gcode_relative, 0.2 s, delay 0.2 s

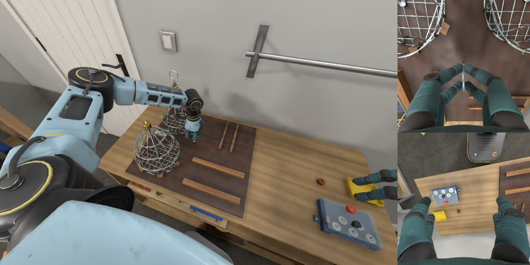R 387 -274 348, 0 0 -100, 0 100 0, 112, tips 19 -66 131, 19 66 131, -19 66 131, -19 -66 131. L 497 282 97, 1 0 -100, 99 16 0, 0, tips 18 7 131, 19 -8 131, -19 -8 131, -19 8 131. Base. Head 30 50. Camera 121 38 664, 55 32 -77, 50 -87 0

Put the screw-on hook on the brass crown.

T2 G91 G1 X0.3 Y-0.6 Z19.1 A0.0 B0.0 C5.5 S0.0
